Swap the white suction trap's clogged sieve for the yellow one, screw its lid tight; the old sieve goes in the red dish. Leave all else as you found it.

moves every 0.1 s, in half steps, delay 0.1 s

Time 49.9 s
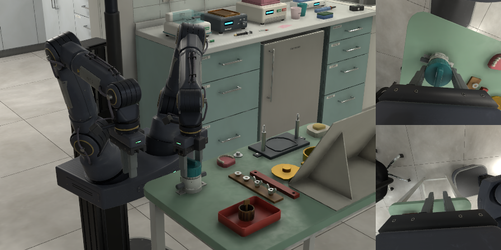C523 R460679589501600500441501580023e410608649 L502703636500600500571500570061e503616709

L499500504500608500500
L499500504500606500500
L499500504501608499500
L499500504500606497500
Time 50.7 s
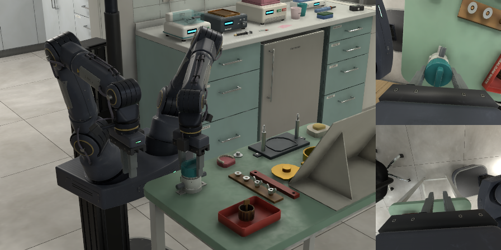C523 R460679589501600500441501580023e410608649 L501703636500600500558500418061e517621709

L502500504499610499500
L500500503499608499500
L500500503499606499500
L500500503499610499500
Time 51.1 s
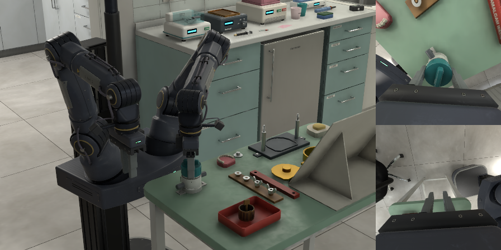C523 R460679589501600500441501580023e410608649 L501703636500600500479500402061e523625708

L500500503499606499500
L501500501499606499500
L501500501499608499500
L501500501499600499500
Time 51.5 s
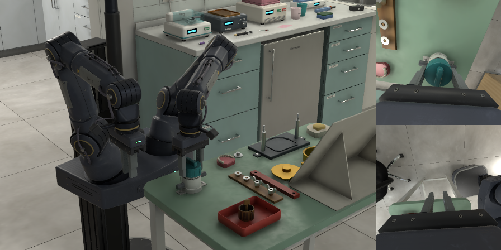C523 R460679589501600500441501580023e410608649 L501703636500600500414500449061e529629707

L500500503499560499500
L500498503499522499500
hold
hold
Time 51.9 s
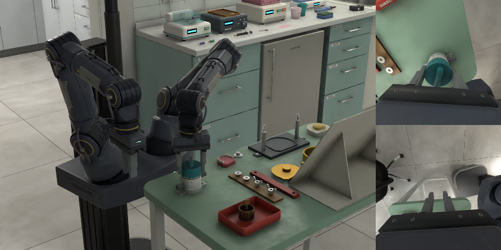C523 R460679589501600500441501580023e410608649 L501703636500600500401500483061e530631707

L500500503499500499510
L500500503499500499508
hold
hold
L500498500500476500500
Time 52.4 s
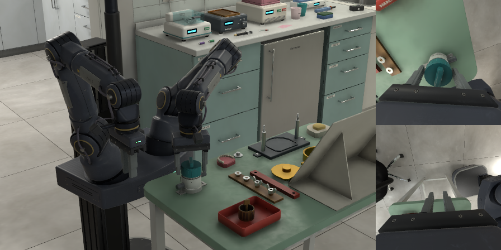C523 R460679589501600500441501580023e410608649 L502703636500600500401500483070e530630707

L500498500500432500500
L499498501499404499500
L499498504499394499500
L500498503499390501500
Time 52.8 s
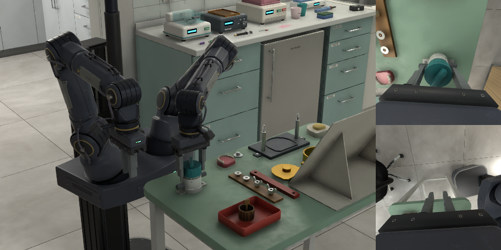C523 R460679589501600500441501580023e410608649 L501703636501600500431501428069e526627708

L500498503499394501500
L500498503500394500500
L500498503500390500500
L499498501499392499500
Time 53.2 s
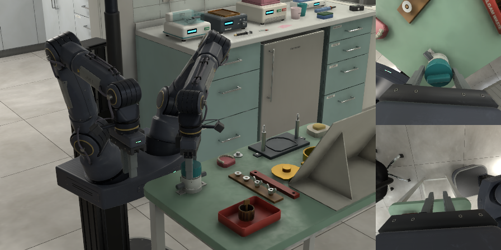C523 R460679589501600500441501580023e410608649 L502703636500600500506500400069e520623709

L499498501500394500500
L500498503499392501500
L500498503499390501500
L499500504500394500500
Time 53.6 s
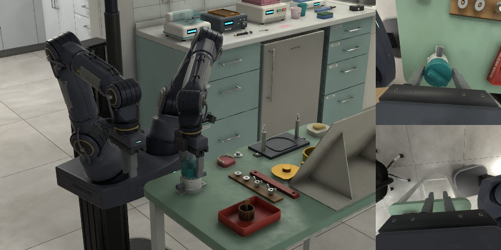C523 R460679589501600500441501580023e410608649 L502703636500600500576500435069e514620709

L499500501500394500500
L500498503500392500500
L500498503500390500500
L500498503499390499500
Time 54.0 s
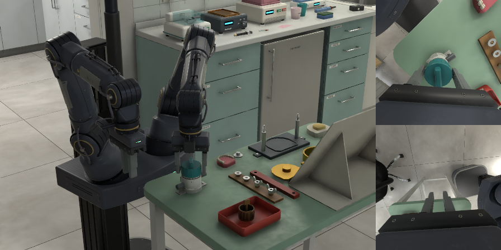C523 R460679589501600500441501580023e410608649 L502703636500600500599500511069e507618709

L500498503499392499500
L500498503499392501500
L500498503499390501500
L500498503500392500500
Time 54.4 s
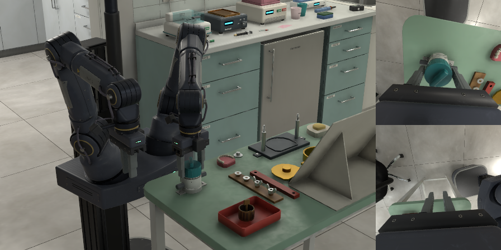C523 R460679589501600500441501580023e410608649 L502703636500600500560500580069e501616709

L499500501500394500500
L499500501497394500500
L499498504497394500500
L499498504500392500500
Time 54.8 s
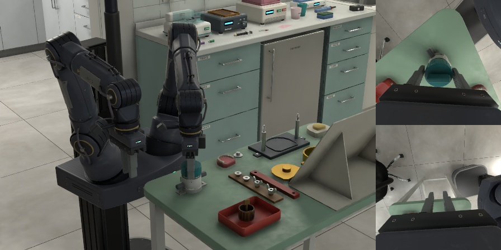C523 R460679589501600500441501580023e410608649 L501703635501600499493501600069e495615708

L499500501500392500500
L500498500500414500500
L500498503500460500500
hold
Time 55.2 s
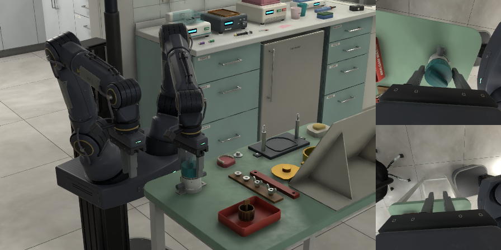C523 R460679589501600500441501580023e410608649 L501703635501600500431500573069e488615707

hold
L500498503497500500479
hold
L500498503500500500500
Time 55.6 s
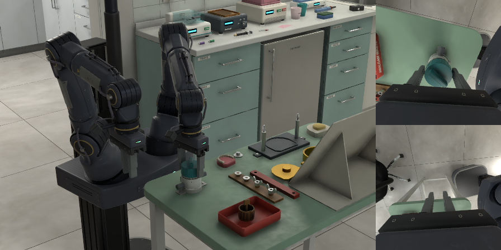C523 R460679589501600500441501580023e410608649 L502703636500600499431501572069e488615707

hold
hold
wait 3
L499500501500546500500
L499500501500592500500
